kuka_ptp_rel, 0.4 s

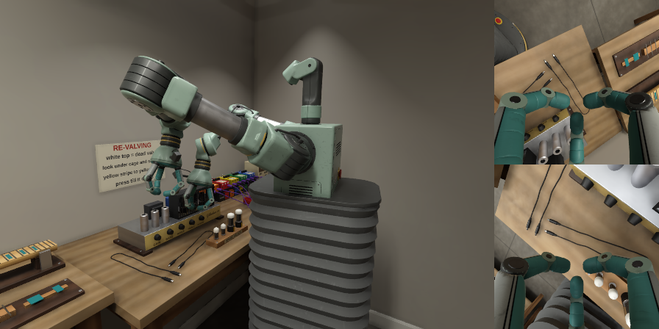R joints 109 4 -114 106 113 -51 -155, 411 124 151, 2 34 -94, -7 -94 -34, 20, tips 0 -18 133, 15 9 132, -15 9 133. L joints 130 44 -124 122 138 -110 10, 410 299 252, 2 34 -94, 7 94 34, 20, tips 0 18 132, 16 -9 132, -16 -9 132. Torso joints 419. Base. Camera -139 887 482, 40 -90 -17, -91 -41 1

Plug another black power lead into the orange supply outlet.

R: PTP_REL {A1 -0.05, A2 0.14, A3 0.00, A4 0.02, A5 0.01, A6 0.00, A7 -0.12}
R: GRIP(20.4)
L: PTP_REL {A1 -0.05, A2 -0.18, A3 0.02, A4 -0.12, A5 0.05, A6 0.02, A7 0.02}
L: GRIP(20.6)
SET_base({forward -5.8, left 38.6, turn_left 7.93})
